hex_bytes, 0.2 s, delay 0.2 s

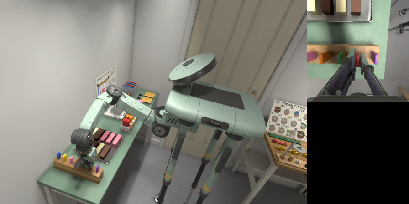R -222 830 628, 5 98 20, 97 0 -26, 8. Base. Camera 947, 8 53 85, 99 -14 0

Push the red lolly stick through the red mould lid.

8788076917F27F4853FFF800800800
